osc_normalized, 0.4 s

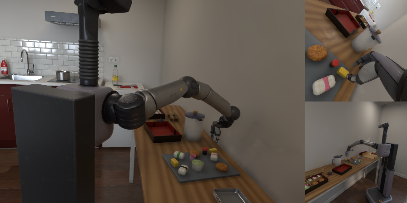R 569 -409 104, -1 0 -100, 81 59 0, 17, tips 12 18 105, 12 60 106, 5 37 62, -9 34 55. Base. Camera -545 -484 557, 90 36 -25, 39 -92 7

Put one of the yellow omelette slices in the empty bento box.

[0.048, -0.012, -0.139, -0.007, 0.005, 0.164, 0.57, 0.000, 0.000, 0.000, 0.000, 0.000, 0.000, 0.000, 0.000, 0.000, 0.000, 0.000, 0.000, 0.000, 0.000, 0.000]
